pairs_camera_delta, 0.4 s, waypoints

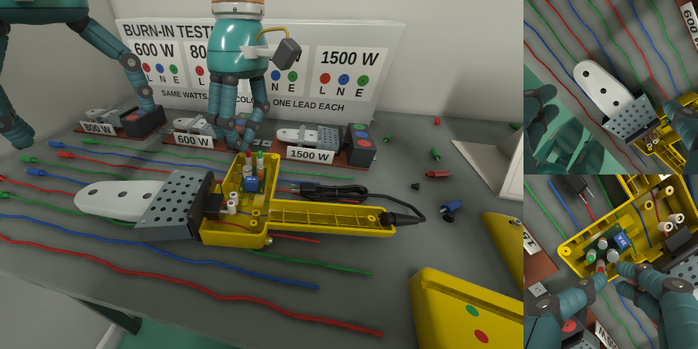R -29 -57 315, -2 82 57, -63 43 -65, 8, tips 0 -12 145, 12 13 147, -12 12 146. L -204 -72 240, 0 77 64, 77 -40 49, 110, tips 0 64 146, 12 -63 147, -12 -63 147. Base. Head 14 40. Camera 246, 0 -77 -64

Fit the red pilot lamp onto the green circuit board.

R: position x=+0 y=-11 z=-9 rotation rx=-1.0 ry=+0.0 rz=+0.1 grip=+2 thumb thumb_x=+0 thumb_y=+0 thumb_z=+0 index index_x=+0 index_y=+0 index_z=+0 middle middle_x=+0 middle_y=-1 middle_z=+0 | L: position x=+0 y=+1 z=+0 rotation rx=-0.1 ry=+0.0 rz=+0.0 grip=-1 thumb thumb_x=+0 thumb_y=+0 thumb_z=+0 index index_x=+0 index_y=-1 index_z=+1 middle middle_x=+0 middle_y=+0 middle_z=+0 | base forward=+0 left=+0 turn_left=+0.0 | head pan=-0.6 tilt=-0.1
